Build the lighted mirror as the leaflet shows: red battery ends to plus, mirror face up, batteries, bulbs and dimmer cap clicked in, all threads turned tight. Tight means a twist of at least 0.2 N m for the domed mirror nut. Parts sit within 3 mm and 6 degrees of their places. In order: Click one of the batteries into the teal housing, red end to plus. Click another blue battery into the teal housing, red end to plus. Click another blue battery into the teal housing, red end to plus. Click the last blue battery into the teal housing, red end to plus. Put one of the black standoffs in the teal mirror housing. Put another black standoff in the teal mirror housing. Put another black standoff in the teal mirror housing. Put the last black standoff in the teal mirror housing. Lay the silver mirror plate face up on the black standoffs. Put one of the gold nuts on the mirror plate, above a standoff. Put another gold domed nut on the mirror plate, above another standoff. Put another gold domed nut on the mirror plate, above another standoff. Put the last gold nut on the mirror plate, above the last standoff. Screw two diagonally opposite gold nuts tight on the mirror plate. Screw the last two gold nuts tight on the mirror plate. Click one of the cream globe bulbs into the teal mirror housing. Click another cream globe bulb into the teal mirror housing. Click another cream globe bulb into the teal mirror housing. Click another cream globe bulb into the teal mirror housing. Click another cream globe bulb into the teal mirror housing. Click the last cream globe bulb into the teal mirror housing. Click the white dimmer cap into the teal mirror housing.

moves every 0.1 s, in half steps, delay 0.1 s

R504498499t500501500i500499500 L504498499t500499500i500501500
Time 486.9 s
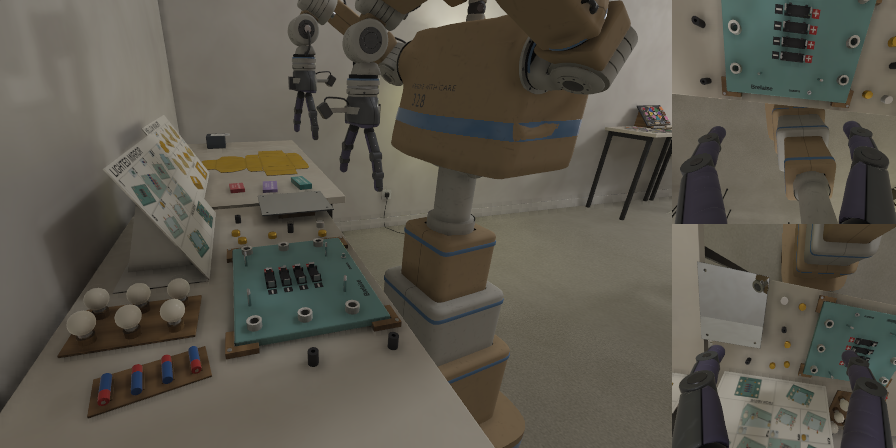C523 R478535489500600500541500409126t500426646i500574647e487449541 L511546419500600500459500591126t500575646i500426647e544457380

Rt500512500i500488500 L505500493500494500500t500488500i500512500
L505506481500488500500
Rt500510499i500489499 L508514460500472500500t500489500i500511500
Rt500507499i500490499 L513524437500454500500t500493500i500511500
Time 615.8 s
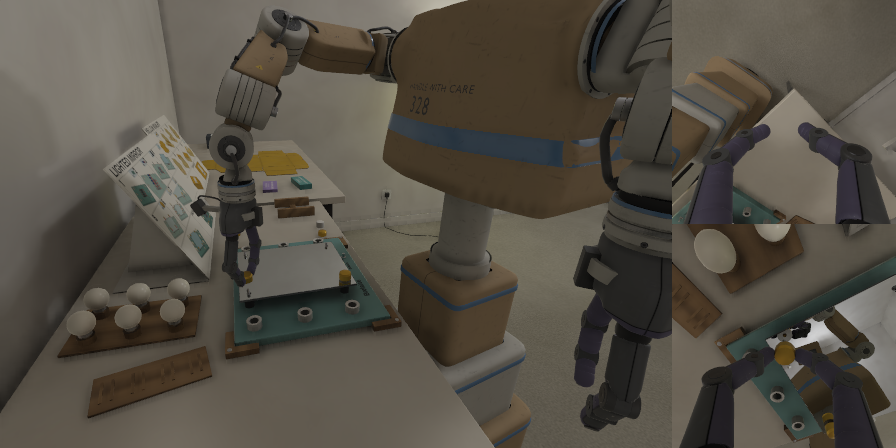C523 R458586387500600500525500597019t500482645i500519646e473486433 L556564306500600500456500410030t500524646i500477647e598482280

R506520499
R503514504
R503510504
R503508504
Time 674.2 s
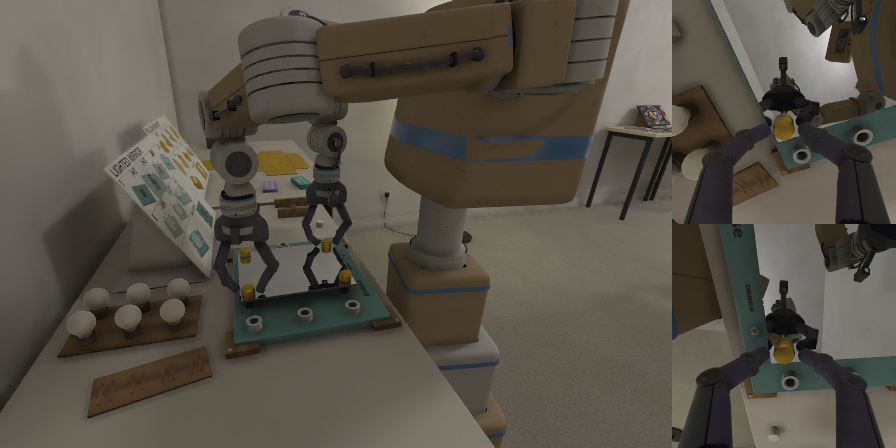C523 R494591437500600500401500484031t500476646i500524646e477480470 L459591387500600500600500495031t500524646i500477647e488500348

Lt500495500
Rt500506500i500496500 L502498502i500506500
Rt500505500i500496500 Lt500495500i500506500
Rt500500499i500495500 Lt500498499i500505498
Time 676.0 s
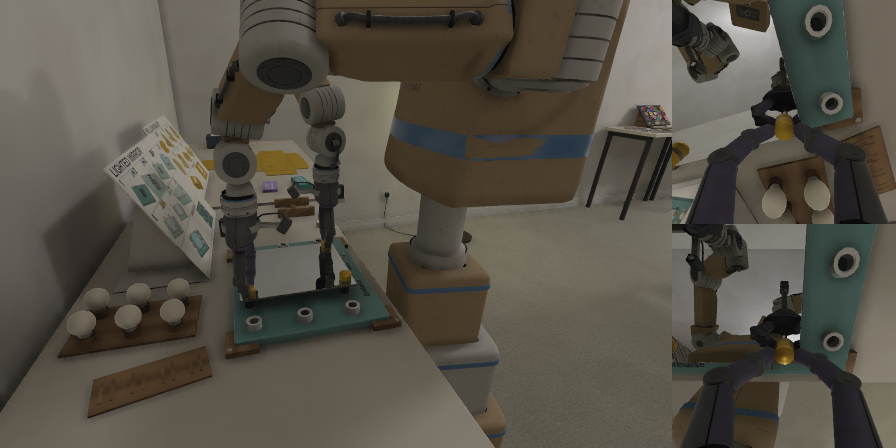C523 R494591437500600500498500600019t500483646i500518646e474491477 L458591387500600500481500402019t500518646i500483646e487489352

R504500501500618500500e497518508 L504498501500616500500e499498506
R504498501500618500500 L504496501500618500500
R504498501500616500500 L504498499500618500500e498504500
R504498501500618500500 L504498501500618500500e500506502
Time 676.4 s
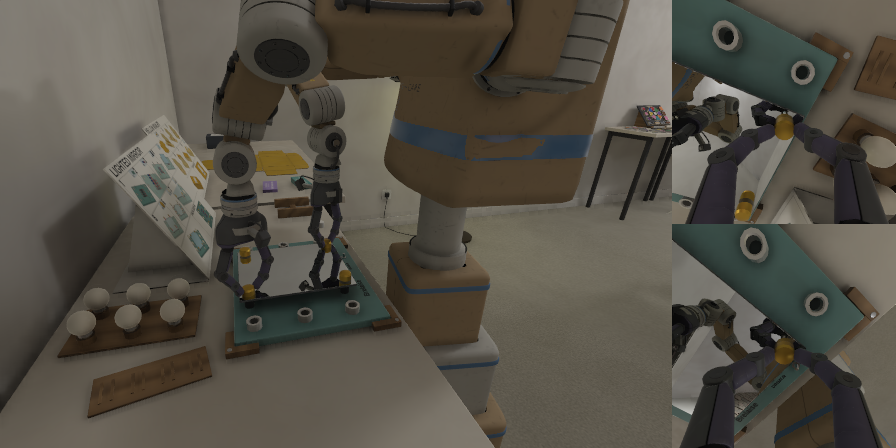C523 R494591437500600500574500567019t500483646i500518646e474494478 L459591387500600500413500450018t500518646i500483646e487487353

R504498501500620500500 L504498501500620500500e498506500
R504498499500618500500e500500500 L504498499500618500500e500504502
R504500499500618500500 L504498499500618500500e500504502
R504498499500616500500e500504502 L502498500500616500500e501502504
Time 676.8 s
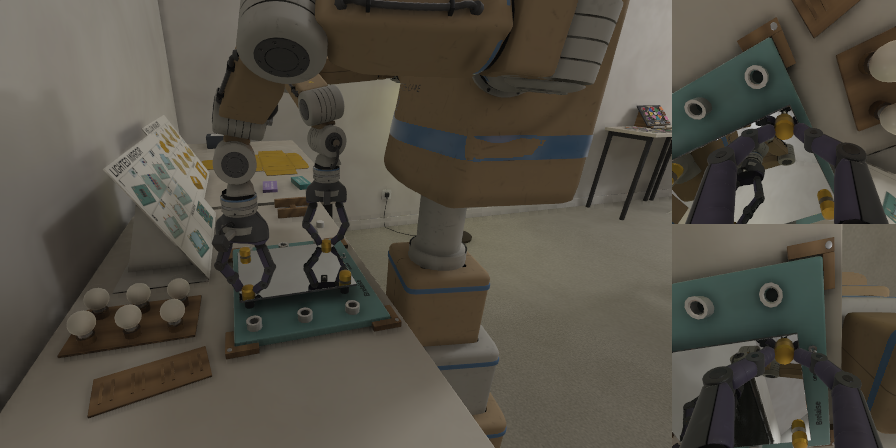C523 R494591437500600500599500486018t500483646i500518646e474496479 L459591387500600500406500534018t500518646i500483646e487488353

R504498499498618500500e500496502 L502498500500618500500e500502502
R504498499498616500500 L502498500500616500500e498506502
R504498499500618500500e501504504 L502498502500618500500e503502504
R504498499500620498500e500498500 L502498502500618500500e499502506
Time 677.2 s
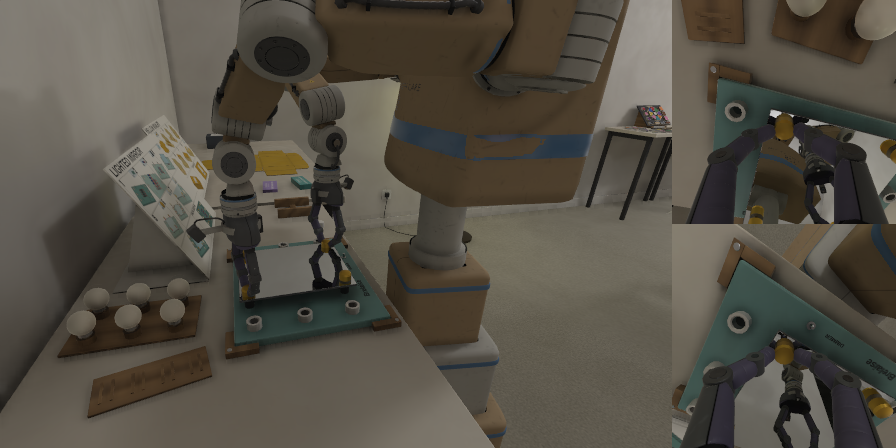C523 R494591437499600500555500416018t500483646i500517646e474497479 L459591387500600500464500593018t500518646i500483646e487488353

R502498500500618500500 L502498502500618500500e499504504
R502498500498616500500e499502506 L502498500500618500500e498504502
R502498500498618500500e500500502 L502498502500620500500
R500500500500614500500 L502498502500612500500
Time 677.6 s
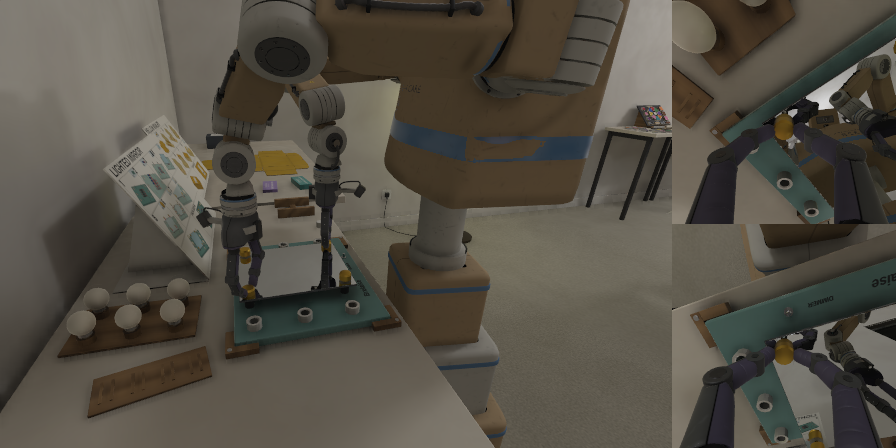C523 R494591437500600500472500404017t500483645i500517646e474496479 L458591387500600500548500588017t500517645i500484646e487487354

R500500500500578500500 L504500499502576500500i500520492
L504500499502530500500
hold
hold
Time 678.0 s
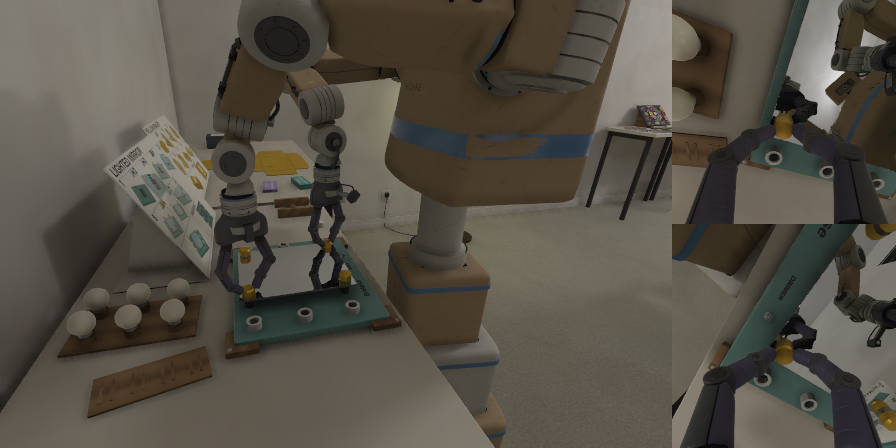C523 R494591437500600500433500425017t500484645i500517645e474497479 L459590387500600500581500559016t500516645i500484645e487484355

Rt500508497i500489496 L502502502500500500500t500492497i500512496
Rt500501500i500499500 Lt500499500i500501500
Rt500498500i500502500 Lt500502500i500498500
Rt500496500i500504500 Lt500504500i500497500
L502500500t500504500i500497500
hold
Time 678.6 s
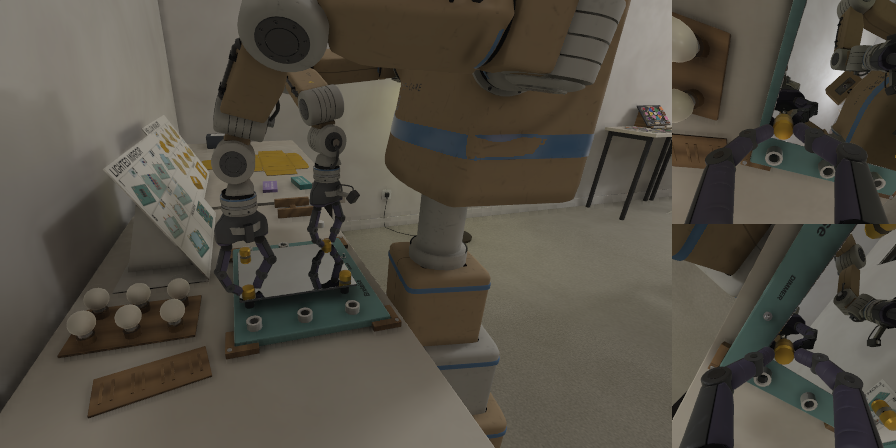C523 R494591437500600500433500425023t500480646i500520646e474498479 L459591387500600500581500558023t500520645i500480646e487485355

Rt500499500
Lt500501500i500499500
R502498502500480500500t500498500e500490498 L502496500500478500500t500502500i500498500
R502498500500436500500i500501500 L502498500500434500500
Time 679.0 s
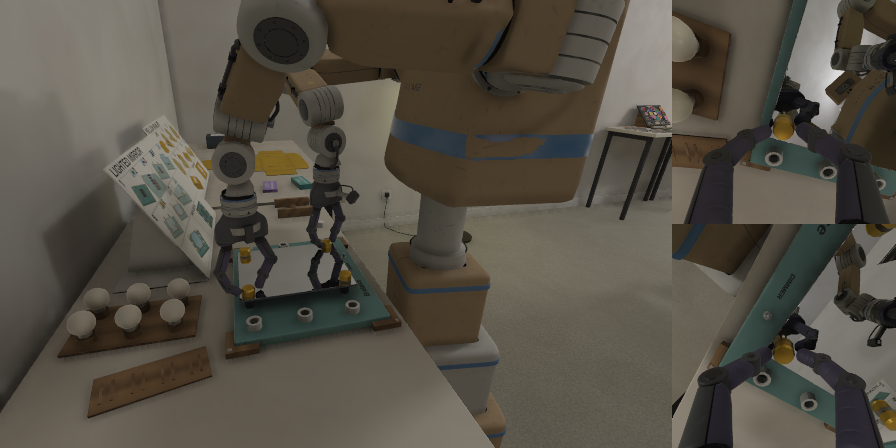C523 R494591437500600500437500422026t500478646i500521646e474497479 L458591387500600500578500563027t500522645i500478646e487485355

R502498500500398500500i500502501 L504498499500398500500t500502501
R504498499500386500500t500499501 L504498499500388500500i500499501
R504496501500384500500e501476492 L504498499498386500500
R502498502500384500500t500499500 L502498500498384500500
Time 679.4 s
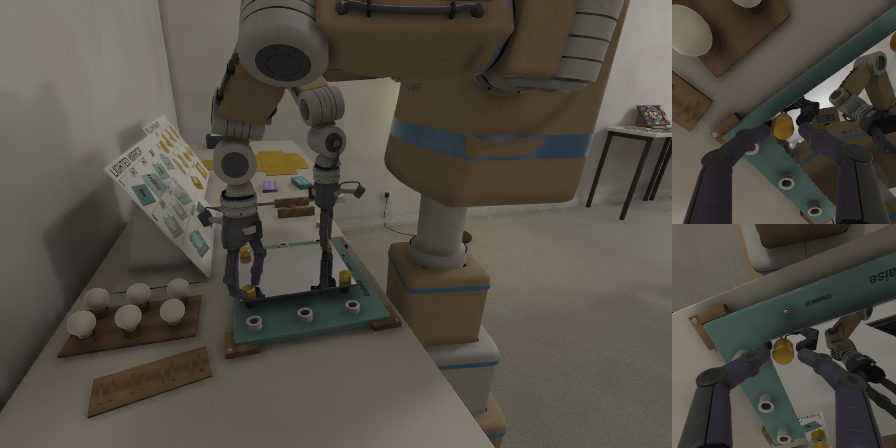C523 R494591437500600500510500401030t500476646i500523647e474493477 L459591387500600500512500599031t500524646i500476647e487490351

R502498502500404500500 L502498500500404500500
R502498500500452500500 L502498500500452500500
L502498502500484500500
hold
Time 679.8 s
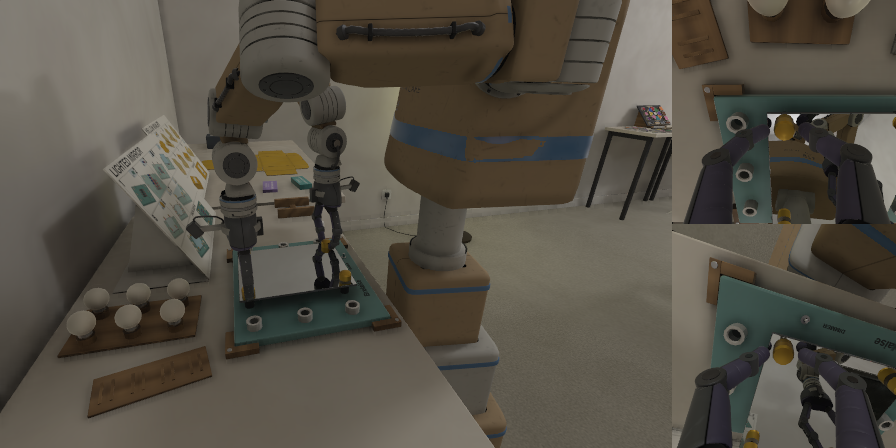C523 R494591437500600500551500414031t500476646i500523647e474491476 L458591387500600500468500595031t500524646i500476647e487493350

R502498502500500500500
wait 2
Rt500505500i500495500 Lt500494500i500506500
hold
Ri500495500 Lt500494500i500506500
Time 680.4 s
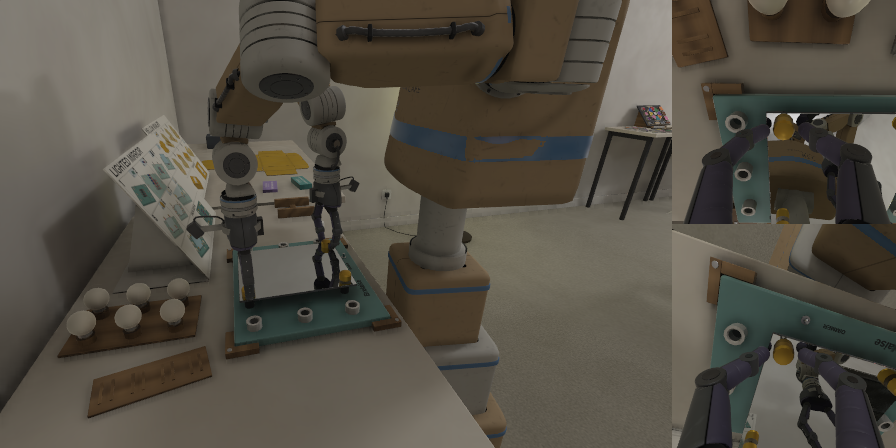C523 R494591437500600500551500414026t500478646i500521647e474491477 L459591387500600500468500595026t500521646i500479647e487493350

Rt500499500i500495500 Li500503500
Rt500501500i500499500 Lt500489495i500517493
Rt500512496i500483494 Lt500477489i500534482
Rt500524489i500467482 Lt500468482i500545470
Rt500532483i500456471
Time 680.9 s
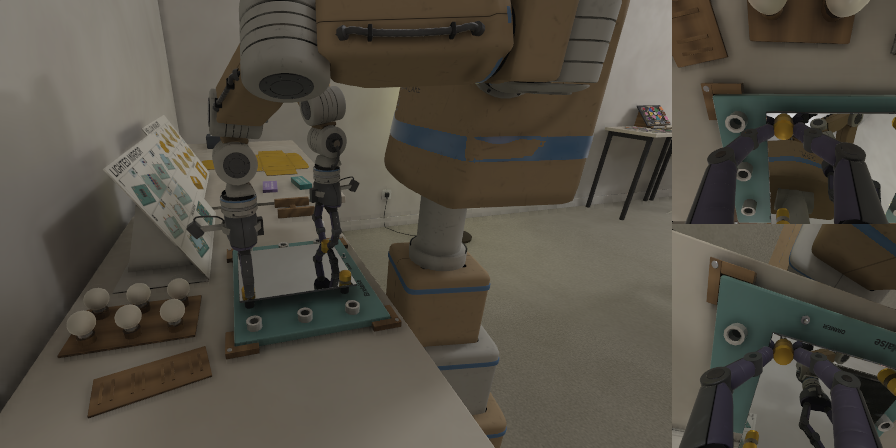C523 R494591437500600500551500414019t500482645i500517646e474491477 L459591387500600500468500595017t500517645i500483646e487493350

R502498500500510500500 L502498498500510500500
R500498500500532500500 L502502498500532500500t500472484i500541473
R498502500500550500500i500460474 L500508500500550500500t500478488i500537477
R498504500500556500500 L500506500500556500500t500477487i500538475
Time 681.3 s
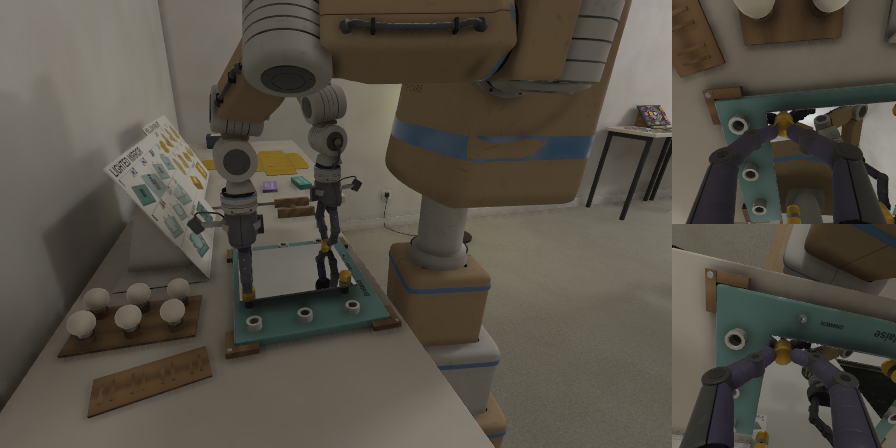C523 R495590437500600500534500406014t500484644i500514645e474492477 L459590387500600500487500599008t500511643i500486644e487491351

R498504500500554502500 L500506500500554500500i500539475
R494506501500548502500t500525487i500464477e500508502 L500508500500548500500
R494508501500540500500i500463476 L502508500500540500500
R494508501500530500500 L502508500500530500500
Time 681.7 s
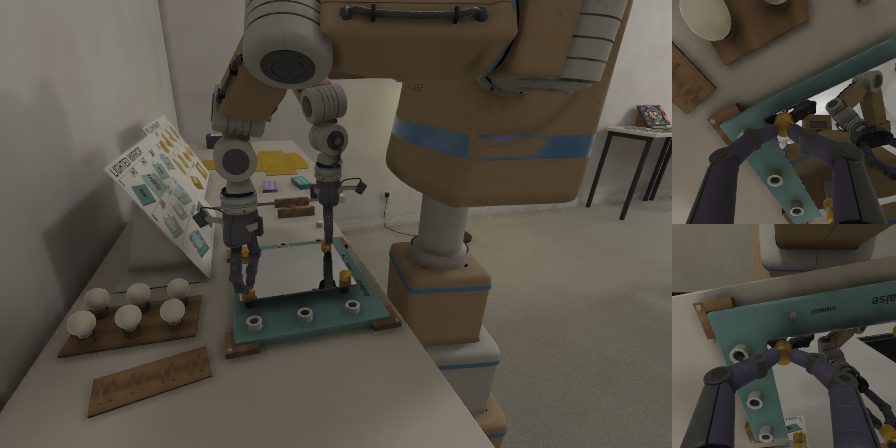C523 R495590437501600500501500400008t500488642i500513644e474493478 L459590387500600500521500598008t500511643i500486644e487489352

R494508503500520502500t500524487i500462474 L502508500500518500500
R494508503 L502508500502510500500
hold
hold
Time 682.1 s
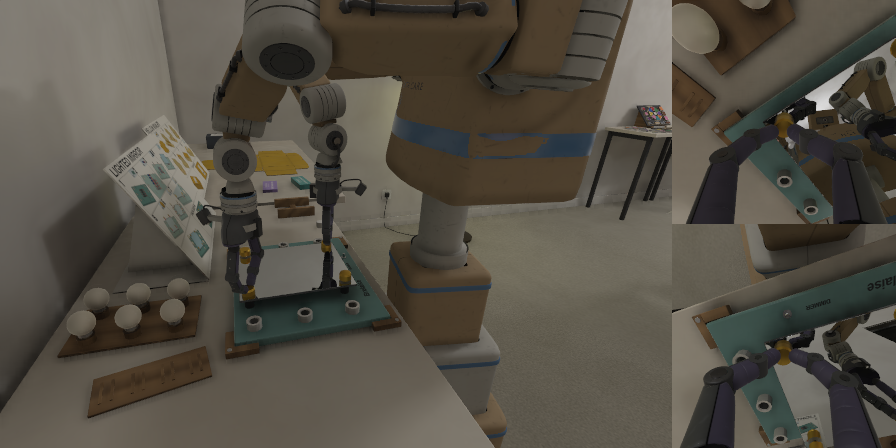C523 R495590437501600500493500400008t500488642i500513644e474493478 L458590387500600500528500596008t500511643i500487644e487488352

R494506503i500462475 L502506500t500476486
Rt500517492i500470483 Lt500483491i500530483
R494504503t500501500i500491496 L502504502t500499499i500509496
Rt500489503i500509501 L502502502t500512503i500491502
R494502503t500486503i500513502 Lt500515503i500487502
R497500505t500484504i500516503 L504500501t500516504i500485503
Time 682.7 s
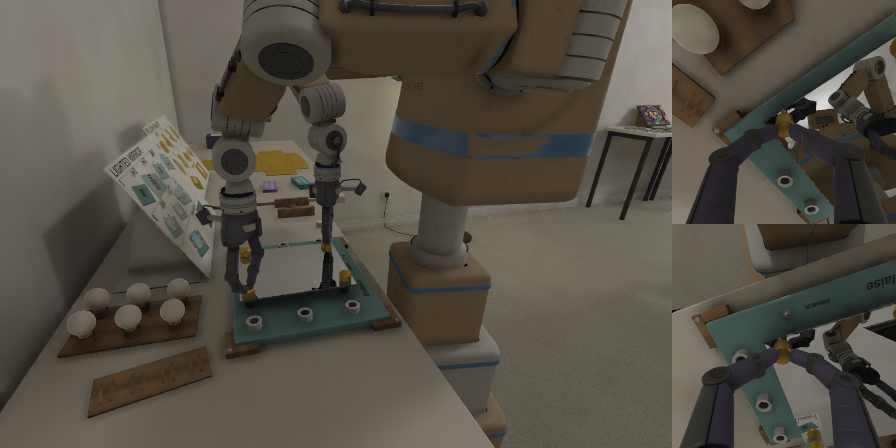C523 R494590437500600500492501400021t500480644i500518645e474493478 L458590387500600500528500596022t500520645i500482645e487489352

R502492502i500510502 L504490501
R502480502498498502500t500498501i500503501 L506478499500498502500t500501500i500497500
R495474505500480502500t500502500i500499500 L513472494500478500500i500501500
R486472512500456500500 L521472489500452500500
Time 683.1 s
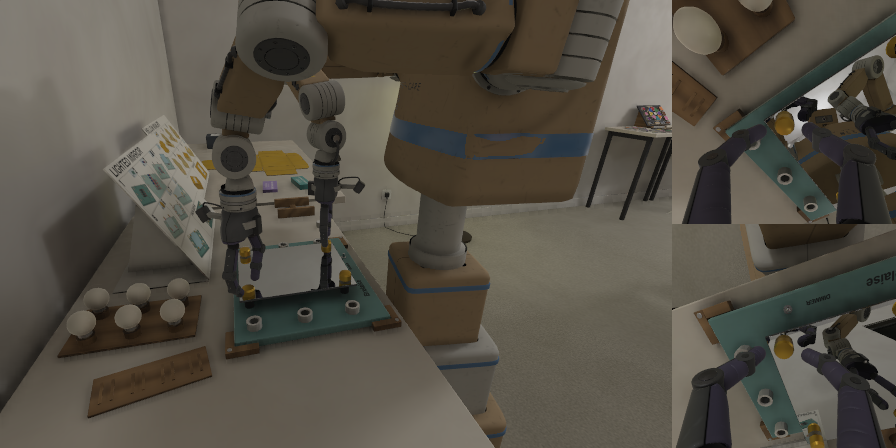C523 R493587438500600500498500400037t500473647i500527647e474491479 L459587386500600500523500597037t500527646i500473647e487486350

R472476518500428500500 L534478481500424500500t500499500
R461484526500408500500i500499500e497470533 L543486476500402498500t500499500i500501500
R454490529502394500500e497468533 L550490471500390498500
R454494531502392500500e498472531 L550494471500390498500
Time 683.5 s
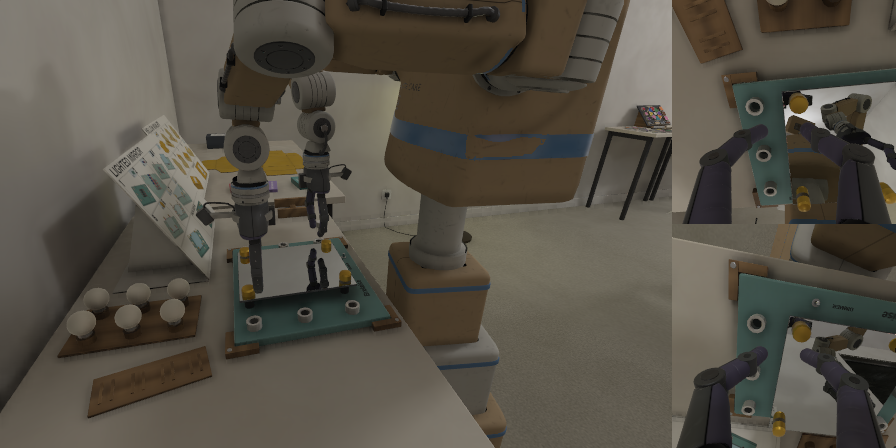C523 R485584442500600500556500417035t500474646i500525647e473484485 L467584381500600500459499591035t500526646i500475647e489488339

R452496531500390500500e500474528 L553496472500388500500
R452498531500390500500e502486516 L553498474498386498500e511506464
R451496525500392500500e502480516 L553498478500388498500e508502471
R449498522500392500500 L554498484500388498500e507498477
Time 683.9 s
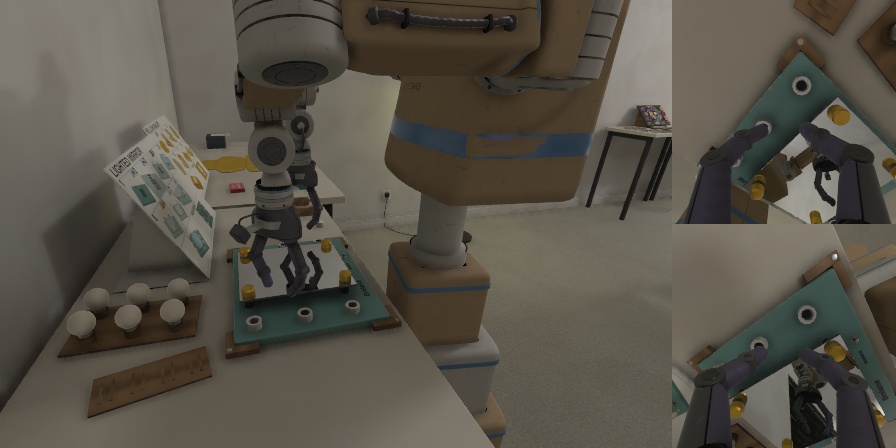C523 R475584448500600500598500482035t500474646i500525647e473479490 L478583376499600500405499532035t500526646i500475647e491489330

R447498510500390500500 L558498494500388498500e504498487
R447496497500392502500e502494488 L555496506500390498500e500502502
R451496483500392502500e501504480 L553498519500388498500e491496520
R456498472500392500500e500514472 L549498529500390498500e488496532
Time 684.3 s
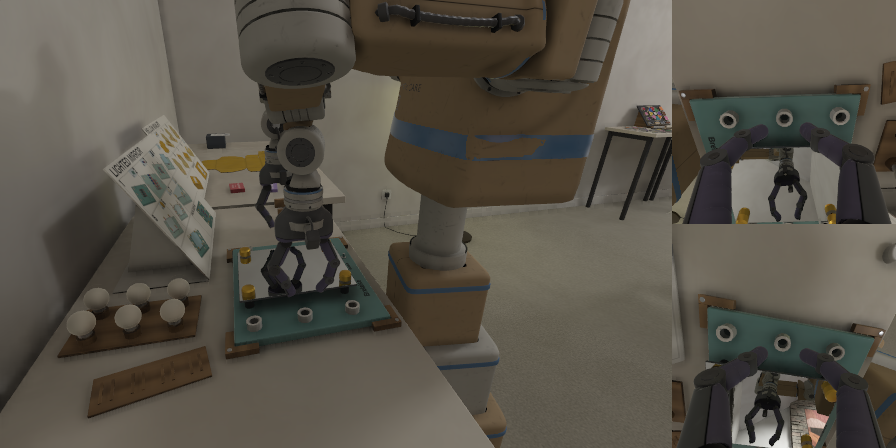C523 R463584448500600500582500557035t500474646i500525647e474477488 L489583377499600500411500454035t500526646i500475647e491489330

R460498463500390500500e501522464 L544498540500388498500e484504543
R467498456498392502500e504518457 L537498545500388500500e485498551
R473498453498392502500e507516452 L531498548500388500500e484496557
R477496451500392502500e509518448 L529496550500388500500e487504550
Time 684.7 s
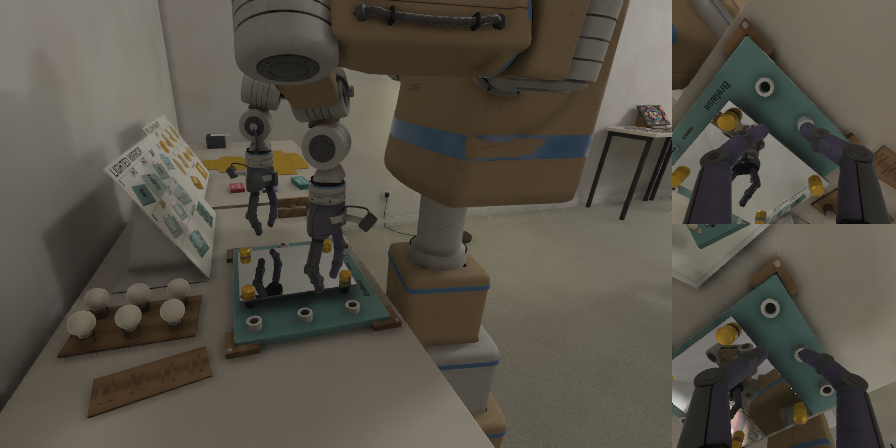C523 R455584439500600500516500599035t500474646i500525647e474481479 L497583386499600500473500404035t500526646i500475647e488488341

R477498451500392500500e511526448 L529498550502388498500e490498556
R475498451500394500500e511536448 L527498551502390500500e492494560
R480500456498402500500e513530452 L525498547500398500500
R482500462498416502500 L522500541500412500500
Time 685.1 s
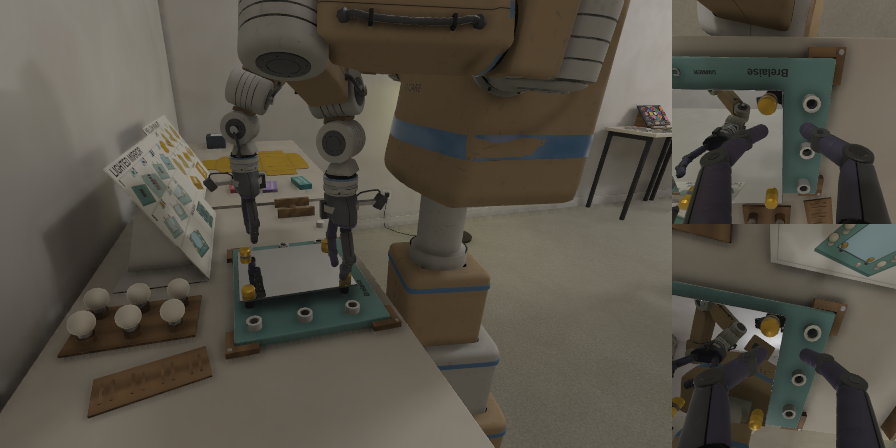C523 R450584429501600500444501583035t500474646i500525647e477486469 L502583396500600500549500413035t500526646i500475647e487488353

R488500473500440502500 L516502528500436500500
R494502487500464502500 L510506515502462500500
R499512494498482502500 L507514505502482500500
R502522500 L504522501500494500500
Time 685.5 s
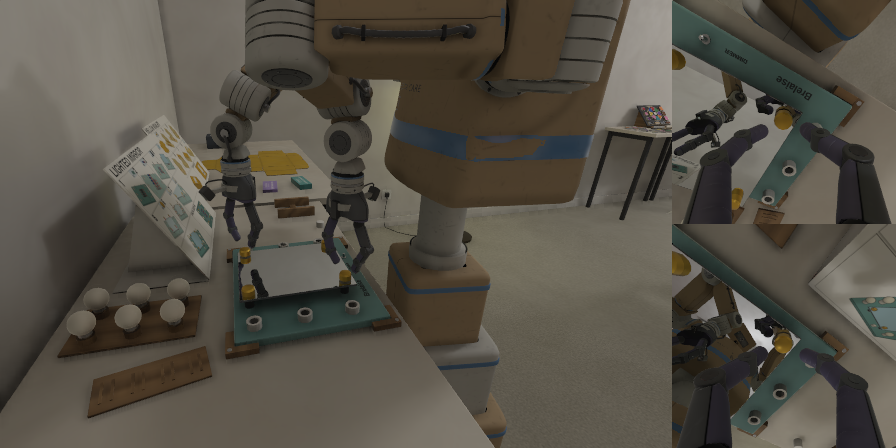C523 R448585425500600500421500561035t500474646i500525647e479488463 L504585400500600500575500433035t500526646i500475647e487492357

R504526501 L502526502
R502524502500500500500 L502524502
R502514502 L502514500
hold
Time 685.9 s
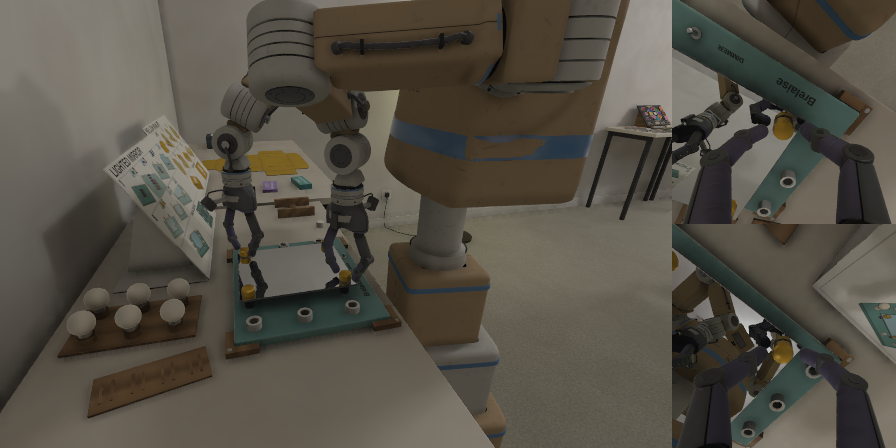C523 R448591424500600500421500561035t500474646i500525647e480492462 L504591400500600500575500434035t500526646i500475647e487496358

hold
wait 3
R503496504
hold
hold
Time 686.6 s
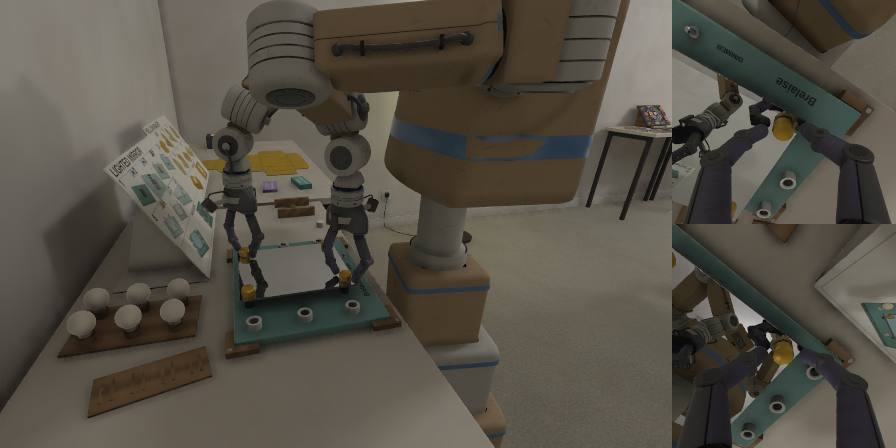C523 R448591425500600500421500561035t500474646i500525647e480491462 L504591400500600500575500433035t500526646i500475647e487496357

hold
Rt500511500i500489500 Lt500489500i500511500
R504498499t500505499i500494499 L502498502t500496499i500506498
Rt500504500i500496500 Lt500497500i500504500
Rt500503499i500497499 Lt500498499i500503499
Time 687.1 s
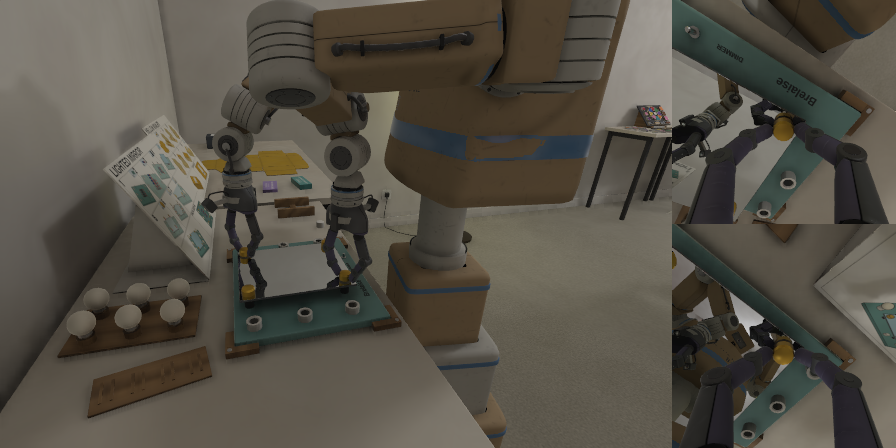C523 R448591425500600500421500561022t500480646i500519646e480492462 L504591400500600500575500434022t500519646i500481646e487496357

Rt500509497i500489496 Lt500491498i500512497
Rt500515495i500481493 Lt500486495i500520492
Rt500516494i500478491 Lt500485494i500523490
L502496502i500522491
R502494502500526500500t500515494e502516500 L502496502500524500500
R504494501500570500500 L502496502500570500500
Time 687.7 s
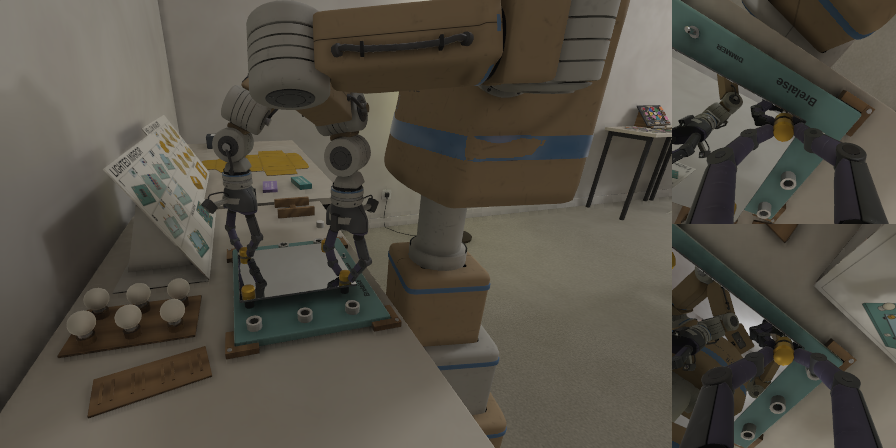C523 R448591424500600500425500566019t500482646i500517646e480493462 L504591400500600500570500429019t500518645i500482646e487496358

R504496501500604500500 L502496502500604500500
R504496499500616500500 L502496502500614500500e499478506
R504496499500616500500 L502496502500616500500
R504496499500616502500 L502496502500618500500
